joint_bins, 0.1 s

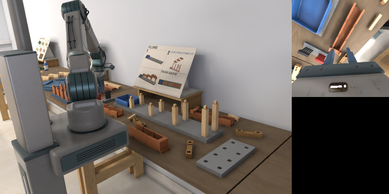R joints -65 38 -16 100 14 45 93, 375 419 137, -1 0 -100, -79 -62 1, 38. Torso joints 576. Base. Camera -329 -837 548, 61 73 -32, 75 -66 -5

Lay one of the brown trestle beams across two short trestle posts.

116 134 123 123 134 129 158 88 128 128 128 128
